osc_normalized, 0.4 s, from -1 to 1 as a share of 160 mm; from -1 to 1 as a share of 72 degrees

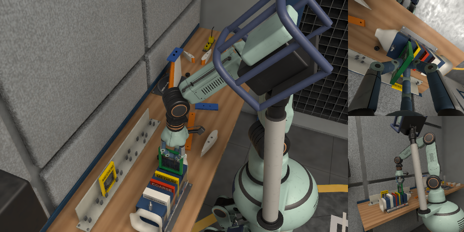R 262 172 233, 2 -1 -100, -1 100 -1, 6, tips 0 -15 146, 6 6 144, -7 6 144. Base. Camera -30 873 1148, 28 -67 -69, -92 -39 0

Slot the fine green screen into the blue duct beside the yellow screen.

[-0.005, -0.003, -0.041, 0.000, 0.000, 0.000, 0.86, 0.000, 0.000, 0.000, 0.000, 0.000, 0.000, 0.000, 0.000, 0.000, 0.000, 0.000, 0.000]
